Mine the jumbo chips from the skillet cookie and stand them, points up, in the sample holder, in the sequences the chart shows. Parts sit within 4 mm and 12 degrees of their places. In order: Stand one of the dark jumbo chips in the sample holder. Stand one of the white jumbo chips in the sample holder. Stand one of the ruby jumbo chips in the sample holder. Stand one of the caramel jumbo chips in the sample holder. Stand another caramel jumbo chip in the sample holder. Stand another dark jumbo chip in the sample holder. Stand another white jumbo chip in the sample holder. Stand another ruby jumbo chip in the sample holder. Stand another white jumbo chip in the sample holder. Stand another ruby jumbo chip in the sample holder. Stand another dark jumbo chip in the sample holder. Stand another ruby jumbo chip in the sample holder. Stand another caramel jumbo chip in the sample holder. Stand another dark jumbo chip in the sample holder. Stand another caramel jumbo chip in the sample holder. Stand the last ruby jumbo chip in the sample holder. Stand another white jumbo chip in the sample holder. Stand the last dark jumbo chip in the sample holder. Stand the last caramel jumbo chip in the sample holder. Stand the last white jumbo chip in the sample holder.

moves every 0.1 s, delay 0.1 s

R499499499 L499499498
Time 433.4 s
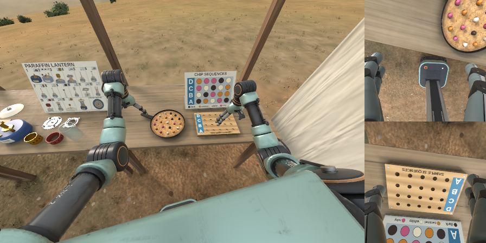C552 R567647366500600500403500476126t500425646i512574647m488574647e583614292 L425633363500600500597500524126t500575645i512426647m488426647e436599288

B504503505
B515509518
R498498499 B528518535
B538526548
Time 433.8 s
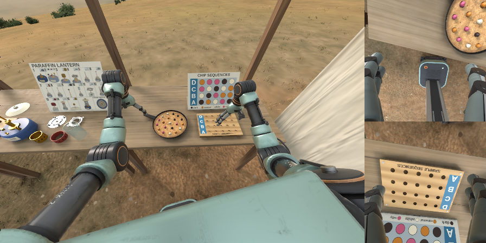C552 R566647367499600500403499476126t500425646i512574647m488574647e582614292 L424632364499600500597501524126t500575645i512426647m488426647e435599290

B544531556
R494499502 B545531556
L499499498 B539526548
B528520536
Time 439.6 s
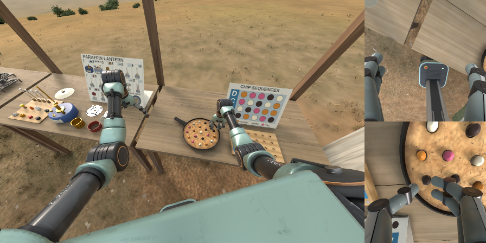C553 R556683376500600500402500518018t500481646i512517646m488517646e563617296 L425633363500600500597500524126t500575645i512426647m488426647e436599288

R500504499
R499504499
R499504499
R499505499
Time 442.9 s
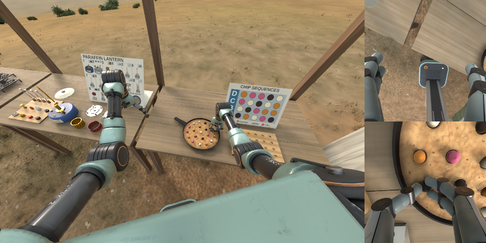C552 R556690377500600500402500518005t500486645i512508646m488510647e562617298 L425633363500600500597500524126t500575645i512426647m488426647e436599288

hold
R500498498
R500497498
R500495499
R500493499
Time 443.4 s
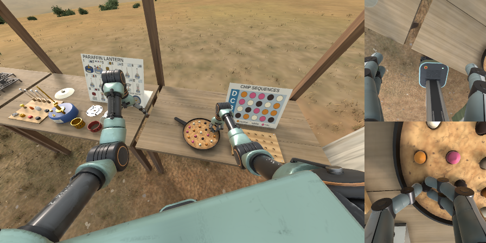C553 R556689376500600500402500518005t500487645i512508646m488510647e562617297 L425633363500600500597500524126t500575645i512426647m488426647e436599288

R500491499
R500488498
R504484495
R510481490
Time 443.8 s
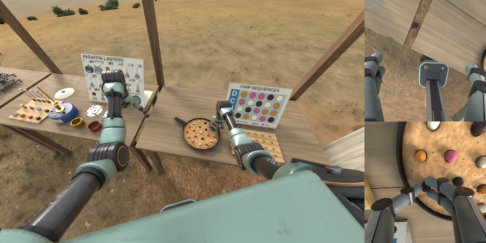C553 R556686376500600500402500518005t500487645i512508646m488510647e562617297 L425633363500600500597500524126t500575645i512426647m488426647e436599288

R521481481i500494497m500491496
R530483473
R537489467499500500500
R539494465
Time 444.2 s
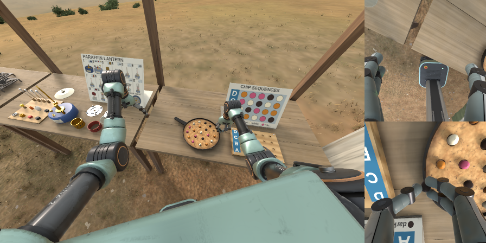C553 R566679368500600501402500518005t500486645i512508646m488509647e573620289 L425633363500600500597500524126t500575645i512426647m488426647e436599288

R541498463
R541500463
R540501463
R540503463
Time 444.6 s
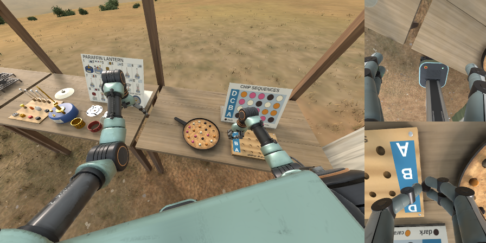C552 R583678353500600500402500518005t500486645i512508646m488509647e592617275 L425633363500600500597500524126t500575645i512426647m488426647e436599288

R537504466
R533504470
R522503479
R513502487
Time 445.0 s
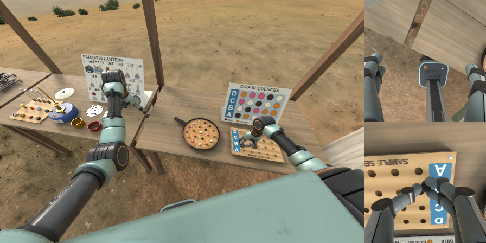C552 R598680340500600500402500518005t500486645i512508646m488509647e611606264 L425633363500600500597500524126t500575645i512426647m488426647e435599288

R504500494
hold
hold
hold
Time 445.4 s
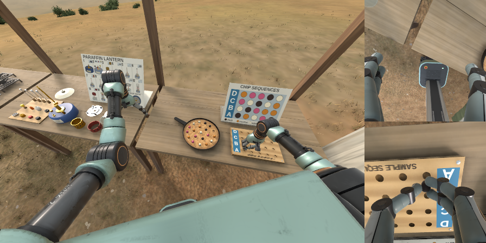C552 R600681338500600500402500518005t500486645i512508646m488509647e615602262 L425633363500600500597500524126t500575645i512426647m488426647e435599288

R500501498
R499503497
R498506496
R498508496
R499510497
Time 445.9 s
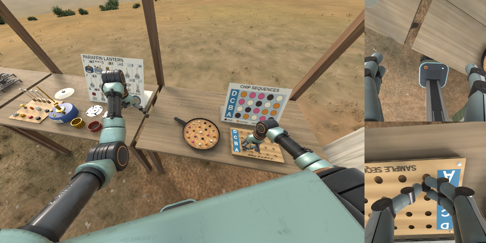C552 R600683337500600500402500518005t500486645i512508646m488509647e614603262 L425633363500600500597500524126t500575645i512426647m488426647e435599288

R499510499
R499510499t500509496i500495498
R499508499
R499506499
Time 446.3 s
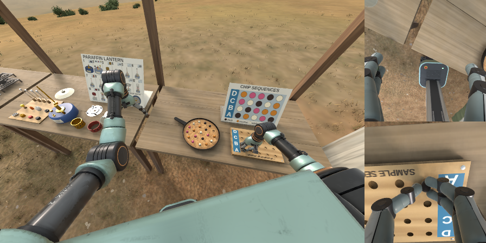C552 R600688337500600499402500518005t500486645i512508646m488509647e611606261 L425633363500600500597500524126t500575645i512426647m488426647e435599288

R500503499
hold
hold
Rt500507497i500496499m500493497
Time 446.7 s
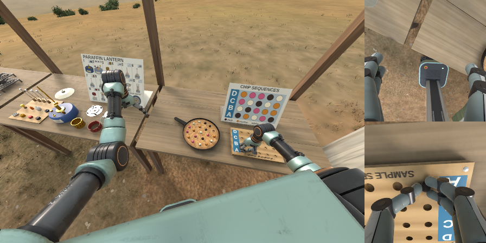C552 R600690337500600500402500518005t500487645i512508646m488509646e609608261 L425633363500600500597500524126t500575645i512426647m488426647e436599288

Rt500502499i500499499m500498499
Rt500499500i500501500m500501500
Rt500498500i500502500m500502500
Rt500497500i500503500m500503500
